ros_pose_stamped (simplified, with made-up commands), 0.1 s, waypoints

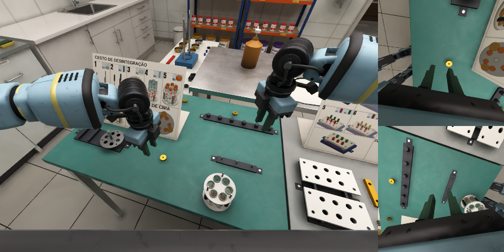R 479 -231 190, 0 -1 -100, -98 -20 0, 30. L 438 131 114, 0 -1 -100, 92 -39 1, 30. Base. Head 0 47. Camera 121 0 561, 68 0 -73, 0 -100 0
right_pose: {position: {x: 0.4790, y: -0.2307, z: 0.1902}, orientation: {x: 0.775, y: -0.632, z: 0.003, w: 0.003}}
right_gripper: {position: 0.0298}
left_pose: {position: {x: 0.4381, y: 0.1306, z: 0.1142}, orientation: {x: 0.833, y: 0.553, z: -0.002, w: 0.005}}
left_gripper: {position: 0.0298}
base: {forward: 0.0000, left: 0.0000, turn_left: 0.000}
head: {pan: 0.001, tilt: 0.821}

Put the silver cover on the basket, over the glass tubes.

right_pose: {position: {x: 0.4789, y: -0.2314, z: 0.1898}, orientation: {x: 0.775, y: -0.632, z: -0.001, w: -0.003}}
left_pose: {position: {x: 0.4634, y: 0.1796, z: 0.1108}, orientation: {x: 0.870, y: 0.493, z: 0.001, w: 0.005}}
left_gripper: {position: 0.0303}
base: {forward: 0.0000, left: 0.0001, turn_left: 0.000}
head: {pan: 0.004, tilt: 0.820}
